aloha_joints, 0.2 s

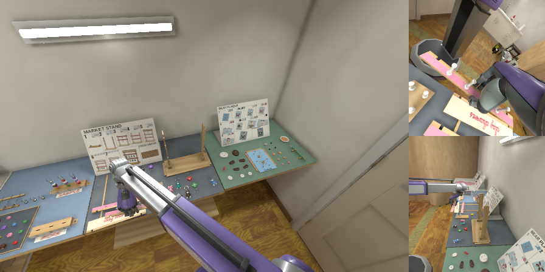R joints -53 83 230 20 -112 -143, 392 515 93, 2 1 -100, -95 -33 -2, 21, tips 15 28 122, 21 64 123, 3 64 123, -13 64 119, -27 60 108. Torso joints 689. Base. Camera 61 174 877, 74 2 -67, 2 -100 0
[-0.924, 1.446, 0.230, 0.352, -1.954, -2.500, 0.22, 0.015, 0.028, 0.122, 0.021, 0.064, 0.123, 0.003, 0.064, 0.123, -0.013, 0.064, 0.119, -0.027, 0.060, 0.108, 0.689, 0.000, 0.000, 0.000]

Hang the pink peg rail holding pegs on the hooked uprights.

[-0.921, 1.444, 0.235, 0.352, -1.955, -2.503, 0.06, 0.015, 0.048, 0.115, 0.020, 0.052, 0.120, 0.004, 0.056, 0.120, -0.013, 0.062, 0.119, -0.027, 0.060, 0.108, 0.689, -0.007, -0.035, 0.002]
